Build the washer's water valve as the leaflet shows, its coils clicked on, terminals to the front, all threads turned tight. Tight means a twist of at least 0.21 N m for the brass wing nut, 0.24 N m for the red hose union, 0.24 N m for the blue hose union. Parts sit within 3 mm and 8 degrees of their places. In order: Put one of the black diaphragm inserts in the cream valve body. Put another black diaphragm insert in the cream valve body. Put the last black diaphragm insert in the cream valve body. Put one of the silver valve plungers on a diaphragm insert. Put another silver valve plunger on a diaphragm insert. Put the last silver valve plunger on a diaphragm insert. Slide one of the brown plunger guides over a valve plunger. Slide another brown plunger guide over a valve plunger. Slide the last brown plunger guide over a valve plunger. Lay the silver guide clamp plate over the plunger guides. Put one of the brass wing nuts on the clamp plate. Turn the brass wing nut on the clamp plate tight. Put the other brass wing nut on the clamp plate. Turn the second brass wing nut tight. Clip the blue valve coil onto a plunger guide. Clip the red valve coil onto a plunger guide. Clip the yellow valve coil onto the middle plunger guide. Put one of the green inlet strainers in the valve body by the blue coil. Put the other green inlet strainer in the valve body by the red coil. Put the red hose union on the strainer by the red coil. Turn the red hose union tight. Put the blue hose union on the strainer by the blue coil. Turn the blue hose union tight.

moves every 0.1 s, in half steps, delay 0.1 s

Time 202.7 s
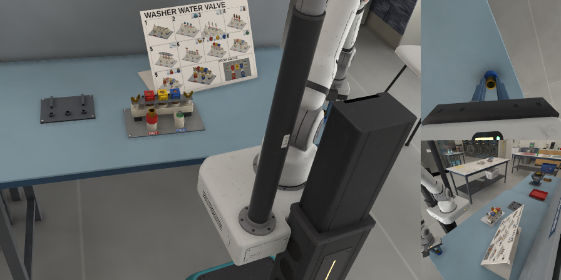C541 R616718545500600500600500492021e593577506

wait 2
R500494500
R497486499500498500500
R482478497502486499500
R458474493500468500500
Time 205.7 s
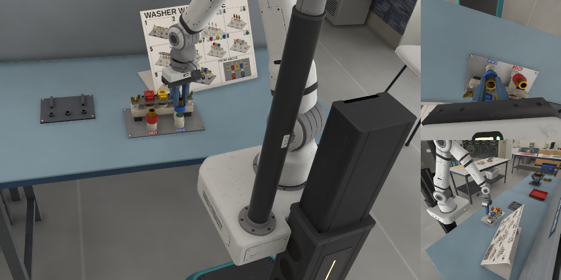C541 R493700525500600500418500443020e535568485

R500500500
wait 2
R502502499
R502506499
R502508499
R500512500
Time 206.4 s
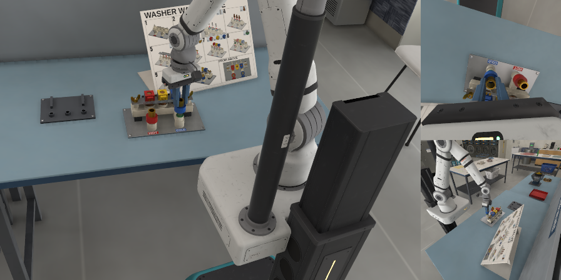C541 R493701524500600500418500443020e534568485

R500516500
R500518500
R500520500
R500518500
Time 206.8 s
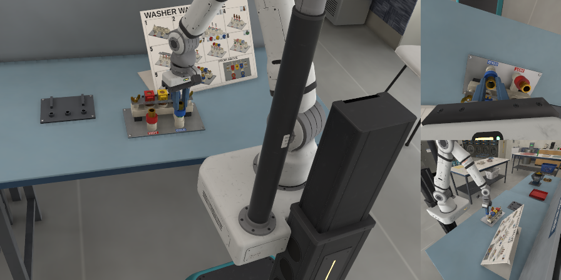C541 R493704524500600500418500443020e533569487

R500512500
R500506500
hold
hold
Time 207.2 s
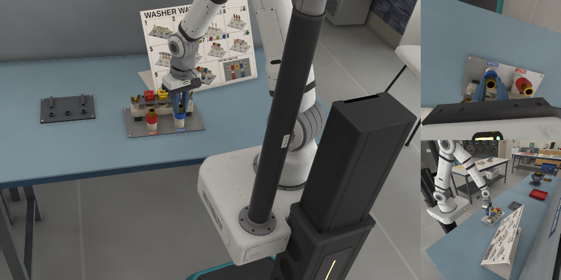C541 R493707524500600500418500443020e531571488

hold
hold
R500500500500546500500
R500500500500592500500
R501500502501616502500
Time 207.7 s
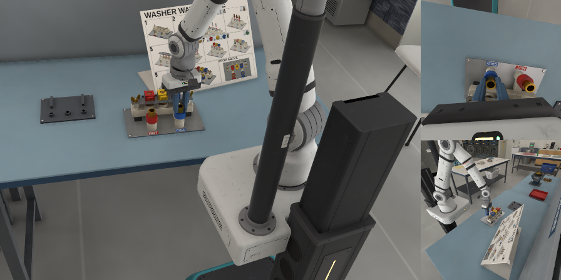C541 R493707524500600500408500461020e531571488

R501500502501616502500
R501500502500618500500
R501500502500618500500
R501500502501618502500
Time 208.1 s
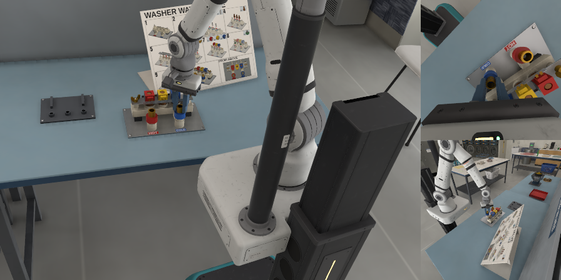C541 R493707524500600500409500542020e531571488

R501500502501616502500
R501500502498616501500
R501500502498618501500
R501500502501618502500
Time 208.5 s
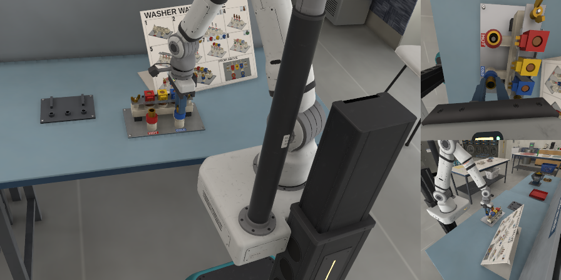C541 R493707524500600500480500598020e531571489

R501500502500618500500
R501500502500618500500
R501500502500618500500
R501500502500616500500
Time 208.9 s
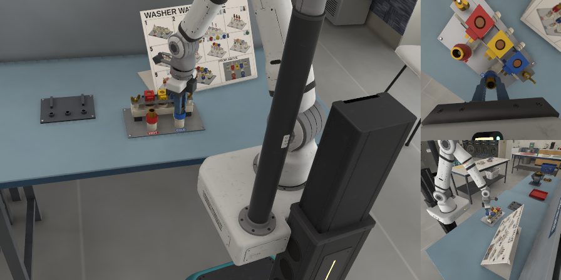C541 R493707524500600500551500586020e531571488

R501500502501616502500
R501500502501618502500
R501500502500618500500
R500500500498618501500
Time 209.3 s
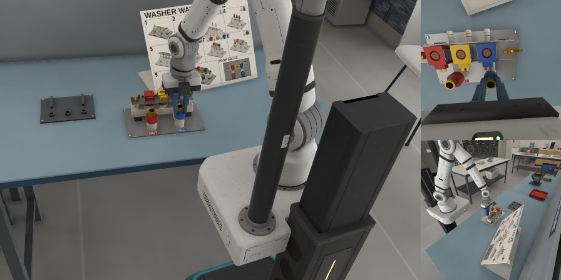C541 R493707524500600500600500509020e531571488

R500500500501616502500
R500500500501616502500
R500500500499618503500
R500500500499618503500
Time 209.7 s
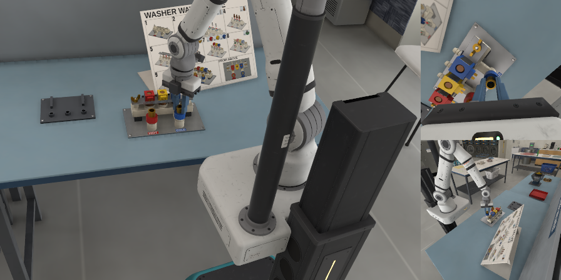C541 R493707524500600500580500441020e531571488

R500500500499618503500
R500500500501616502500
R500500500501616502500
R500500500500618500500
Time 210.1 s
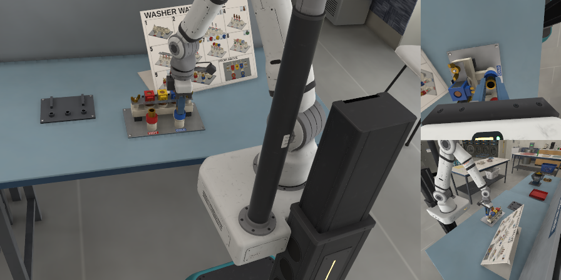C541 R493707524500600500510500400020e531571489

R500500500500610500500
R500500500501570502500
R500500500500528500500
hold
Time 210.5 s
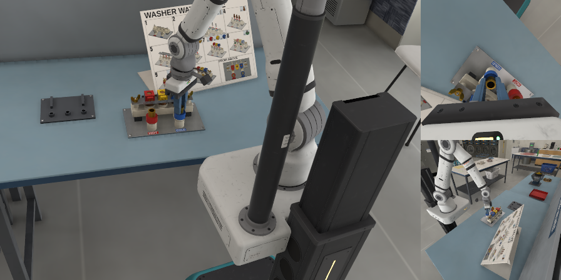C541 R493707524500600501450500413020e531571488

hold
R500500500500500500510
R500500500500500500506
hold
hold
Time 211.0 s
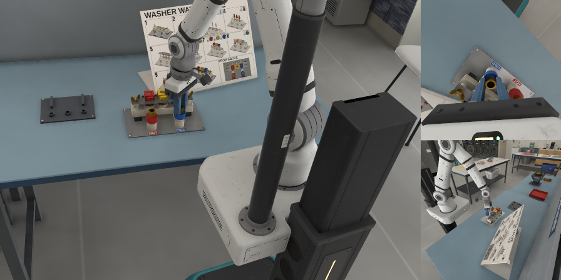C541 R493707524500600500449500414027e531571489

R500500500500494500500
R500498500500458500500
R503498501500416500500
R503498501500394500500
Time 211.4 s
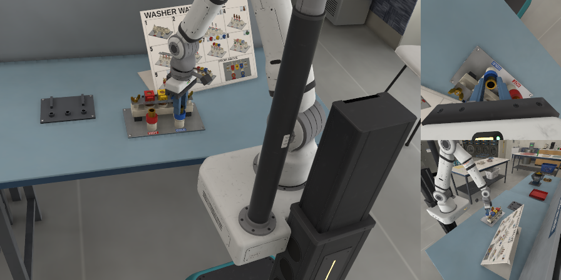C541 R493707524500600500459500409026e531571489

R500500500500392500500
R499500498500392500500
R500500500500390500500
R500500500502390499500
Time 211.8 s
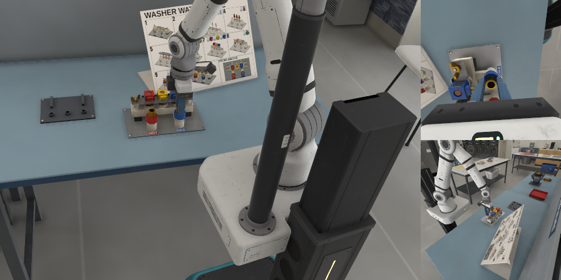C541 R493707524500600500533500406026e531571489

R500500500502390499500
R500500500500390500500
R500500500499390498500
R500500500500390500500
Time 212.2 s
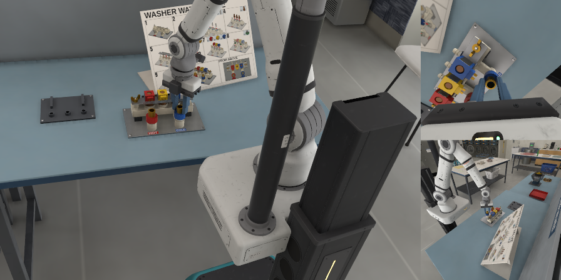C541 R493707524500600500590500457026e531571489

R500500500500390500500
R502498499500392500500
R500500500502392499500
R500500500502390499500
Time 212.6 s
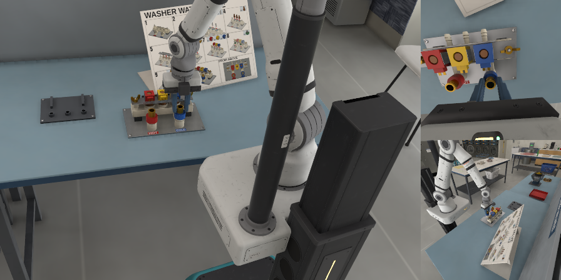C541 R493707524500600500594500533026e531571489

R500500500500390500500
R500498500500390500500
R500500500500392500500
R500500500502390499500
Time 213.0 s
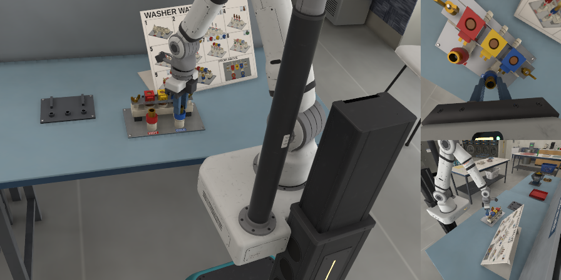C541 R493707525500600500544500590026e531571489

R500500500502390499500
R500498500500390500500
R500500500500392500500
R500500500500392500500
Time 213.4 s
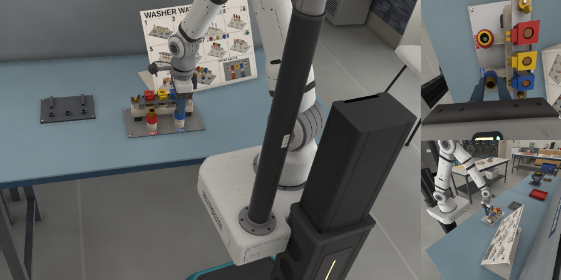C541 R493707524500600500458500591026e531571489

R500500500502390499500
R500500500502390499500
R500500500500390500500
R502500499500390500500
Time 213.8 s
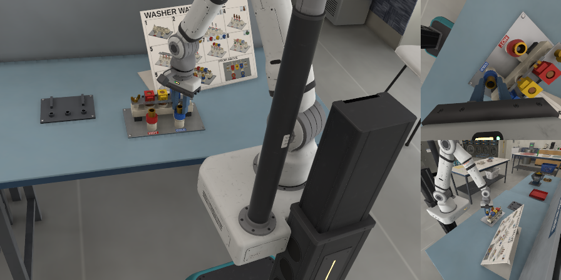C541 R493707525500600500410500544026e531571489

R500498500500392500500
R500498500500392500500
R500500500500398500500
R500500500500434500500
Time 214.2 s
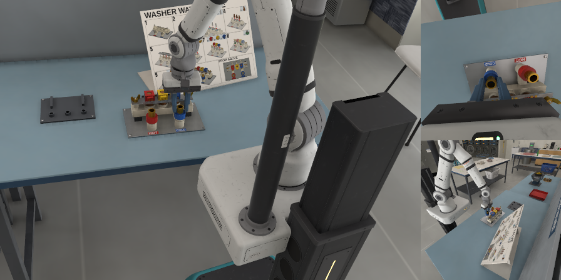C541 R493707524500600500405500468026e531571489

R500500500500474500500
hold
hold
R500500500500500500473
hold
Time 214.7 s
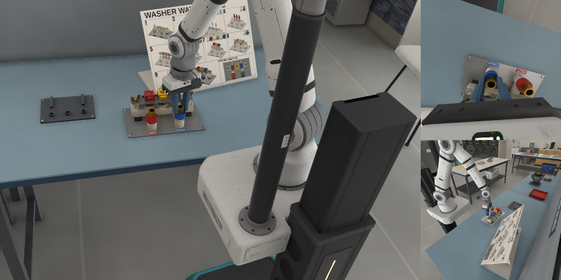C541 R493707525500600500419500442026e531571489

hold
hold
hold
hold
R502500499500508500500
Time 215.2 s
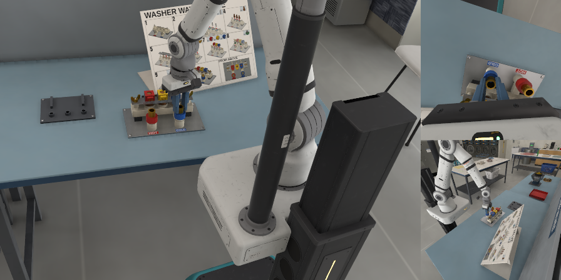C541 R493707524500600500419500442020e531571489

R502500499500544500500
R502500499500582500500
R502500499500604500500
R502500499500610500500
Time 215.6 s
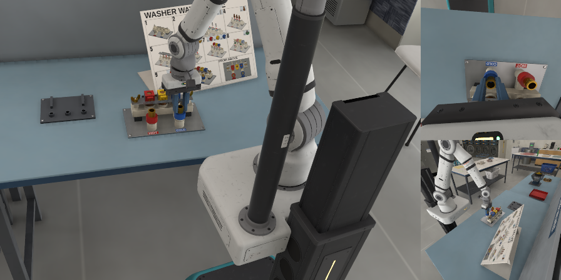C541 R493707524500600500405500468020e531571489

R500500500500610500500
R500500500500610500500
R500500500500610500500
R500500500500610500500
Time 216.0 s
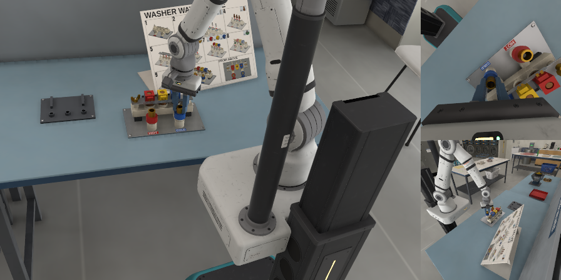C541 R493707524500600500410500544020e531571489

R500500500501610502500
R500500500501610502500
R500500500500610500500
R500500500501610502500
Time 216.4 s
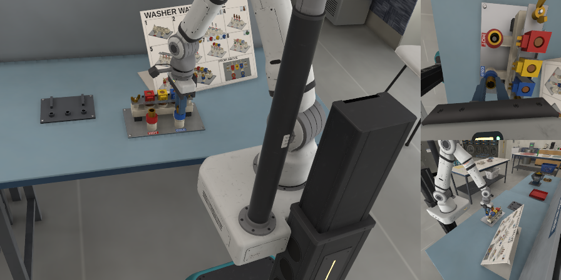C541 R493707524500600500468500595020e531571489

R500500500501610502500
R500498500500610500500
R500498500500608500500
R501498502501608502500
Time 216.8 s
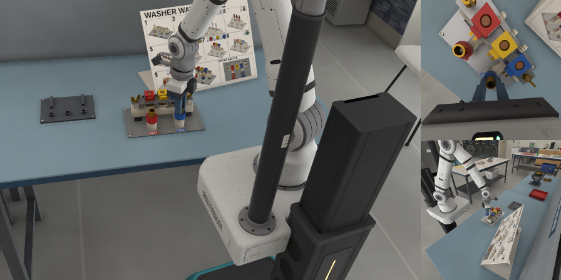C541 R493708524501600500552500585020e531571489

R501498502501610502500
R501498502501610502500
R501498502501610502500
R501498502501610502500
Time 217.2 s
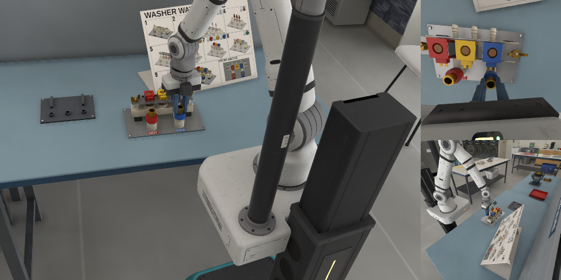C541 R493708524500600500594500533020e531571489

R501498502501610502500
R501498502501610502500
R501498502501610502500
R501498502501610502500
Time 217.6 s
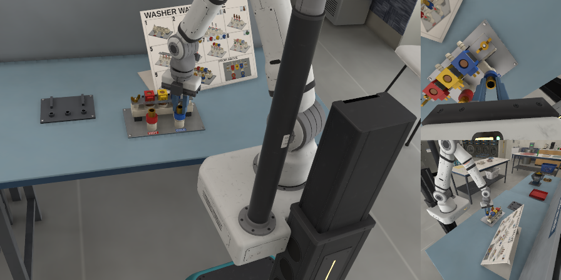C541 R493708524501600500590499457020e531571489

R501498502501610502500
R501498502501610502500
R501498502501610502500
R501498502501610502500
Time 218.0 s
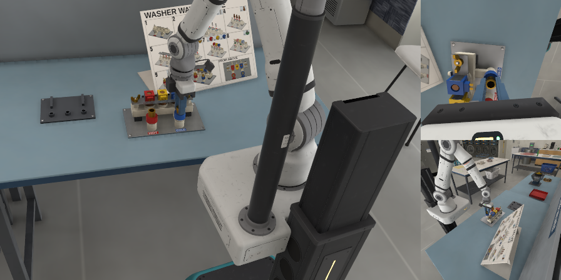C541 R493708524500600500524500403020e530571489

R503498501501610502500
R503498501501602502500
R503498501501566502500
R503498501500526500500
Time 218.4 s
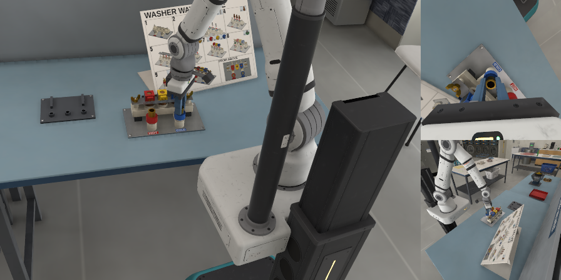C541 R493708524500600500459500409020e531571489

hold
hold
R503498501500500500510
R503498501500500500507
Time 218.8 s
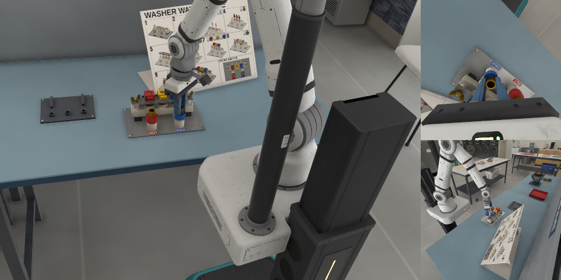C541 R493708524500600500449500414020e531571489

hold
hold
R499500498500492500500
R499500498500452500500
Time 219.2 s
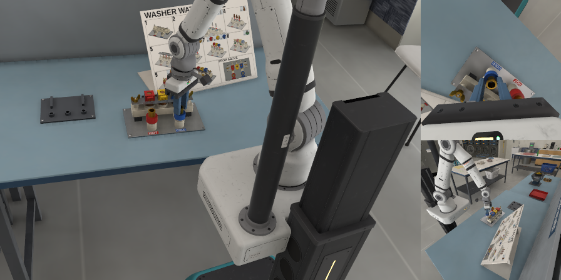C541 R493708525500600500448500414027e531571489

R500500500502410499500
R500500500502388499500
R500500500500384500500
R500500500500382500500
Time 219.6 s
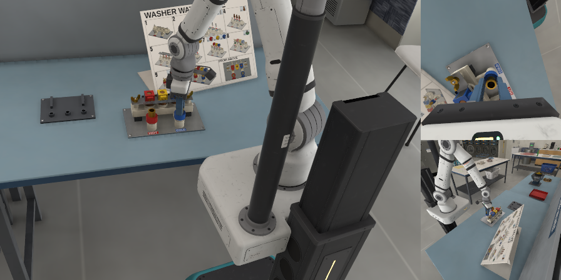C541 R493708524500600501498501400027e531571489

R500500500500382500500
R500498500500384500500
R500498500500384500500
R500500500500382500500
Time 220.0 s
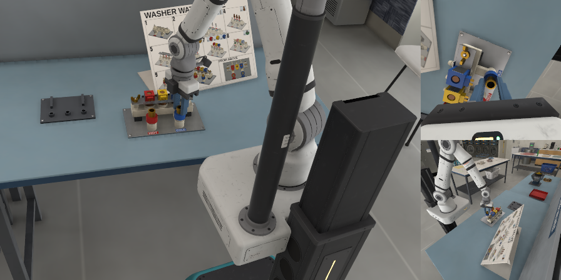C541 R493708524500600500573500432027e531571489

R502500499502382499500
R500500500502384499500
R500500500500384500500
R500500500499382498500
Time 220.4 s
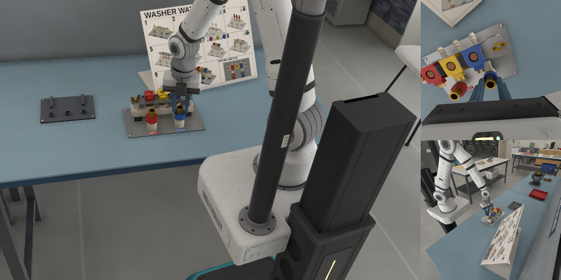C541 R493708524500600500598500519027e531571489

R500500500502382499500
R499498498502382499500
R502498499500384500500
R500500500500384500500
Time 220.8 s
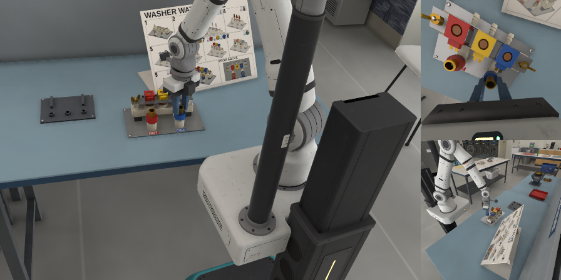C541 R493708524500600500560500580027e531571489

R500500500500382500500
R500500500502382499500
R500500500502384499500
R500500500502384499500
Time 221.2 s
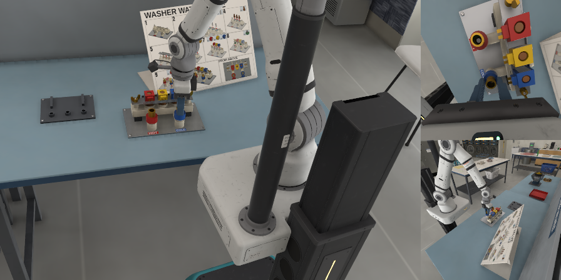C541 R493708524500600500481500598027e531571489

R500500500500382500500
R500500500500382500500
R500500500500382500500
R500498500502382499500
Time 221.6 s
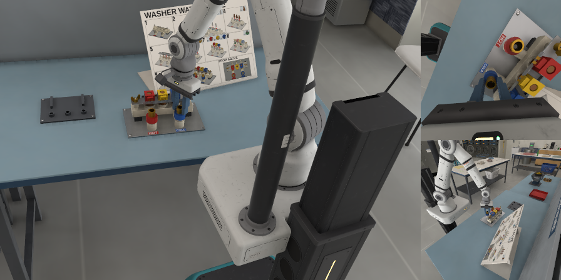C541 R493708524500600500415500552027e531571489

R500498500502384499500
R502500499500384500500
R500500500500390500500
R500500500500430500500
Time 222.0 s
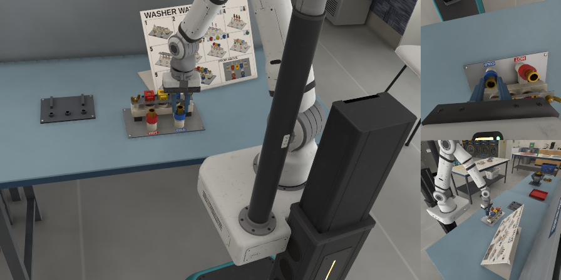C541 R493708524500600500404500471027e531571489

R500500500500472500500
hold
hold
R500498500500500500473
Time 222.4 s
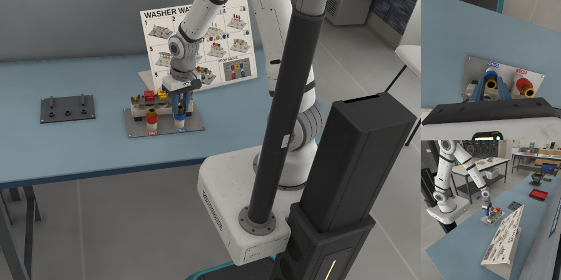C541 R493708524500600500418500443027e531571489

hold
hold
hold
hold
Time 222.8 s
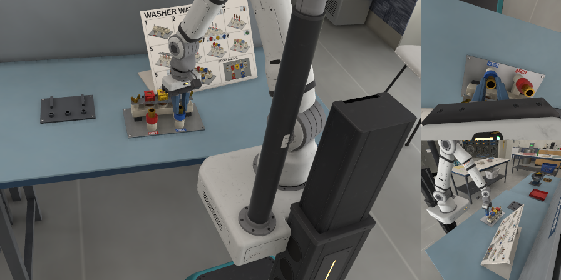C541 R493708524500600500418500443020e531571489

hold
R500500500500508500500
R500500500500548500500
R500500500500590500500
R500500500500612500500
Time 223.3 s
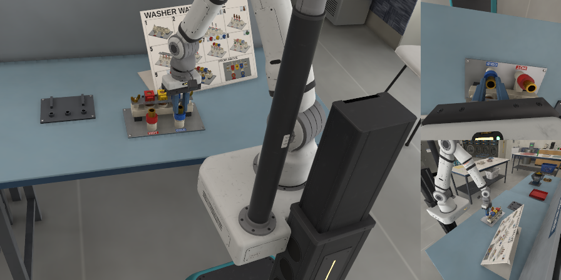C541 R493708524500600500408500462020e531571489

R500500500500616500500
R500500500500618500500
R500500500500618500500
R500500500500618500500
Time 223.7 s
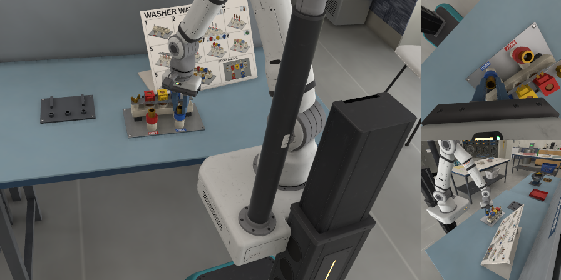C541 R493708524500600500414500552020e531571489

R500500500501616502500
R500500500501616502500
R500500500501618502500
R500500500499618503500
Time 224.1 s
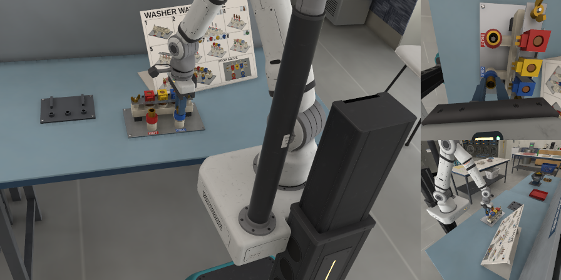C541 R493708524500600500471500596020e530571489

R500500500499618503500
R502500499500618500500
R502500499500618500500
R502500499500618500500
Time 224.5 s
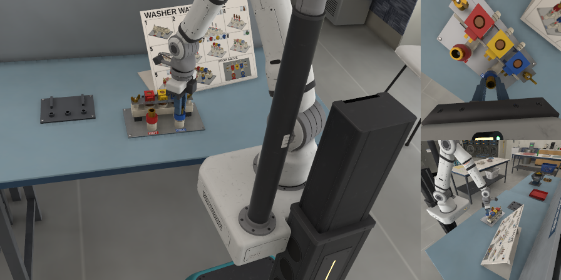C541 R493708524500600500560500580020e531571489

R502500499500616500500
R502500499498616501500
R502500499498618501500
R500500500498618501500
